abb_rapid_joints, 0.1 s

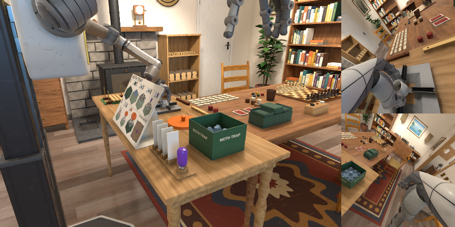R joints 35 142 -59 121 -42 26 162, 405 -497 489, 0 0 -100, 100 0 0, 104, tips 9 -10 133, 25 112 135, 7 113 135, -11 113 131. L joints 54 65 -85 81 -142 45 -90, 628 448 55, 0 0 -100, -87 -50 0, 48, tips 13 -18 134, 26 -83 136, 7 -83 135, -11 -43 71. Torso joints 847. Base. Camera 53 -857 487, 40 85 -34, 90 -43 -2
T_ROB_R: MoveAbsJ [35.3,141.8,-59.2,121.0,-41.7,26.4,162.1], vmax, fine, tool0;
T_ROB_R: g_MoveTo 103.7;
T_ROB_R: Set_thumb [8.8,-9.9,133.1];
T_ROB_R: Set_index [24.9,112.2,134.9];
T_ROB_R: Set_middle [6.5,112.7,135.3];
T_ROB_R: Set_ring [-11.4,113.1,131.4];
T_ROB_L: MoveAbsJ [54.0,65.5,-85.1,81.5,-142.1,44.6,-90.1], vmax, fine, tool0;
T_ROB_L: g_MoveTo 48.3;
T_ROB_L: Set_thumb [13.3,-18.3,134.1];
T_ROB_L: Set_index [25.8,-82.8,135.6];
T_ROB_L: Set_middle [6.7,-82.8,135.1];
T_ROB_L: Set_ring [-10.6,-43.1,71.0];
Set_torso [846.9];
Set_base [0.0,0.0,0.0];

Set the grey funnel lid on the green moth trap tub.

T_ROB_R: MoveAbsJ [35.2,141.8,-59.1,121.0,-41.8,26.4,162.2], vmax, fine, tool0;
T_ROB_L: MoveAbsJ [54.0,65.4,-85.1,81.4,-142.1,44.6,-90.1], vmax, fine, tool0;
T_ROB_L: g_MoveTo 45.7;
T_ROB_L: Set_thumb [14.3,-21.3,134.1];
T_ROB_L: Set_index [25.8,-80.8,135.6];
T_ROB_L: Set_middle [6.7,-81.8,135.1];
T_ROB_L: Set_ring [-10.7,-43.5,70.3];
Set_base [0.0,-0.1,0.0];
